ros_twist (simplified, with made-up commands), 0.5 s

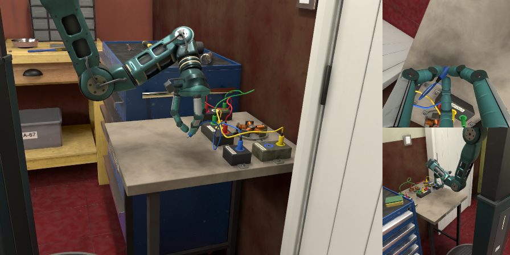R 431 -18 885, -1 -14 -99, -27 95 -14, 12, tips 0 -16 152, 11 6 150, -13 8 152. Base. Camera 338 -949 1246, 9 93 -36, 100 -9 3

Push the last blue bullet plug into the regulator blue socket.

twist: {linear: {x: 0.049, y: 0.036, z: -0.039}, angular: {x: -0.08, y: -0.62, z: -0.29}}
gripper: {position: 0.010}
thumb: {thumb_x: 0.000, thumb_y: 0.000, thumb_z: 0.000}
index: {index_x: 0.000, index_y: 0.000, index_z: 0.000}
middle: {middle_x: 0.000, middle_y: 0.000, middle_z: 0.000}
cmd_vel: {linear: {x: 0.000, y: 0.000}, angular: {z: 0.000}}
